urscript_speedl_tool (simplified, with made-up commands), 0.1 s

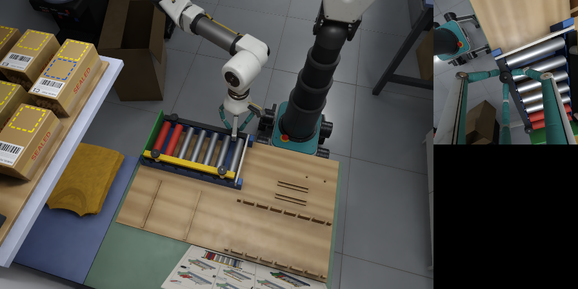R 48 904 564, -1 100 0, -92 -1 -38, 31, tips 0 -21 199, 19 11 199, -20 12 198. Base. Camera 1765, -1 87 49, 100 2 0

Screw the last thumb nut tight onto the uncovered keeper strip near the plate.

speedl(in_tool([0.001, -0.004, -0.005, 0.01, 0.04, -2.21]), a=5)
rq_move(206)
set_thumb([0.000, -0.010, 0.005])
set_index([0.000, 0.000, 0.000])
set_middle([0.000, 0.000, 0.000])
set_base([0.000, 0.000, 0.00])
